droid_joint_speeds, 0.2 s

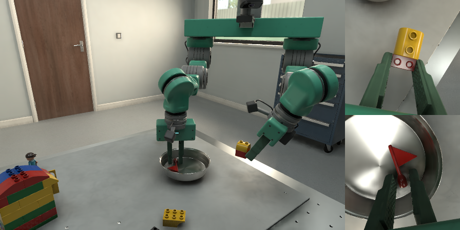R joints -10 57 32 13 134 128 119, 665 -122 15, 0 0 -100, 42 -91 0, 21. L joints -3 52 38 17 153 143 32, 633 93 71, -11 -46 -88, -97 24 0, 31. Torso joints 92. Base. Camera 1256 100 399, -88 -34 -34, -36 93 0

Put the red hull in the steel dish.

[0.01, -0.03, 0.04, 0.01, 0.02, 0.02, -0.04, 0.74, 0.00, 0.00, 0.00, 0.00, 0.00, 0.00, 0.00, 1.00, 0.000, 0.000, 0.000, 0.00]
